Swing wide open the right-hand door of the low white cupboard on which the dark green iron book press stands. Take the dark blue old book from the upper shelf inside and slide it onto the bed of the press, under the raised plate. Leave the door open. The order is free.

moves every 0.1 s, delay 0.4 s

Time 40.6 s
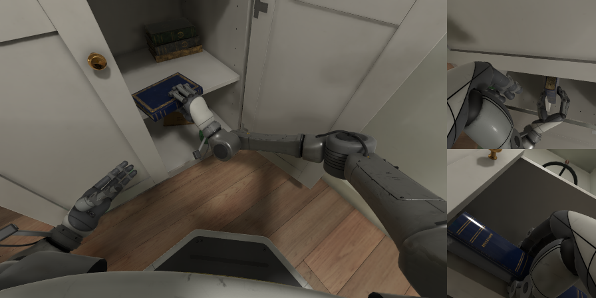C553 R460599376429514569490401510027t515528634i524570635m506571635r489571631e578595316 L435603306576463554527442423103t509510633i525388635m507387635r489387631e418621175

R533477471501504501500t503532489i499483494e534501485
R533477470501504501500t503532489e534501483
R532479472501504501500t503532489e531500484
R529479474502503501500t503532488r500495499
R524483478501502501500t503532488
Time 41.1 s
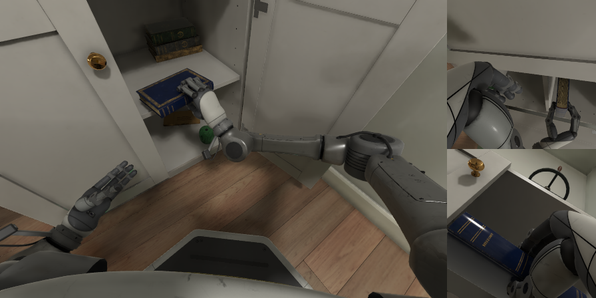C553 R472588366432515572489401511026t515527634i524570635m506571635r489570631e595595311 L435603306576463554527442423103t509510633i525388635m507387635r489387631e419621175

R518486483501502501500t503532488
R511492490t502532489
R504496496t502531489r500494498
R501498499t502532489
Rt502532489
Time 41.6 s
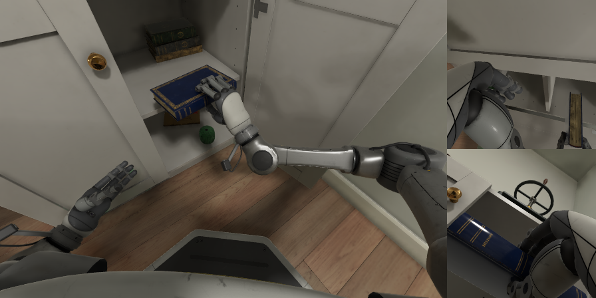C553 R487579353437515576490401512026t515528634i525570635m506571635r489571632e608594303 L435603306576463554527442423103t509510633i525388635m507387635r489387631e418621175

Rt502532489
R500497499t502532489 L500498499
R500494499t502532489e499495501 L500495499e500495500
R500489499501500501500t502532489e499490501 L500490499e500490500
R500485499t502532489e499486500 L500486499e501486500
